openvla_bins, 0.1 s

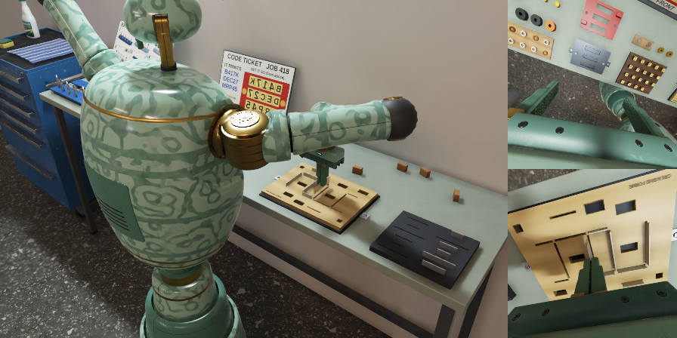R 202 36 1329, 3 84 53, -75 -33 57, 1. L -340 -410 1515, 4 84 54, 83 28 -49, 110. Base. Camera 1692, -3 -84 -54

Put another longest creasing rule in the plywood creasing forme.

128 128 128 128 128 128 0 128 128 128 128 128 128 255 128 128 128
